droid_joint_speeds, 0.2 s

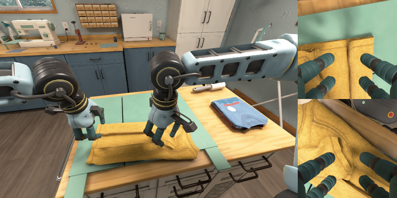R joints 138 44 -113 125 -58 85 139, 345 -141 935, 2 -5 -100, -39 92 -5, 31, tips 18 -24 131, 19 24 131, -19 24 131, -19 -24 131. L joints 137 30 -118 112 -66 68 54, 443 69 930, 24 -7 -97, 93 -28 25, 33, tips 18 25 131, 19 -25 131, -19 -25 131, -19 25 131. Torso joints 539. Base. Camera 136 -28 1253, 76 -24 -60, -30 -95 0

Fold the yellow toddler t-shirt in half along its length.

[-0.07, -0.52, 0.06, -0.30, 0.12, -0.16, 0.39, 0.72, 0.000, -0.020, 0.005, 0.000, 0.025, 0.005, 0.000, 0.025, 0.005, 0.000, -0.025, 0.005, -0.11, 0.03, 0.05, -0.06, -0.03, 0.00, -0.47, 0.75, 0.000, -0.005, -0.001, 0.000, 0.000, 0.000, 0.000, 0.005, 0.000, 0.000, -0.001, 0.000, 0.001, 0.000, 0.000, 0.00]
